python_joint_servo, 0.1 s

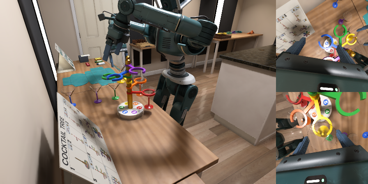R joints 110 22 -104 98 -67 68 -19, 435 5 281, 0 26 -97, 100 0 0, 87. L joints 109 51 -86 87 -76 84 -7, 547 235 403, 30 -30 -90, -71 -70 0, 100. Torso joints 468. Base. Camera 737 912 566, -38 -81 -46, -90 43 -2
right.servo_j([1.919, 0.385, -1.811, 1.712, -1.176, 1.181, -0.331])
right.gripper.move(0.087)
left.servo_j([1.896, 0.889, -1.508, 1.514, -1.320, 1.458, -0.122])
left.gripper.move(0.100)
torso.move(0.468)
base.move(0.000, 0.000, 0.000)

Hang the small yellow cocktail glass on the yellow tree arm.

right.servo_j([1.899, 0.325, -1.811, 1.677, -1.191, 1.162, -0.305])
right.gripper.move(0.082)
left.servo_j([1.897, 0.888, -1.507, 1.513, -1.320, 1.459, -0.122])
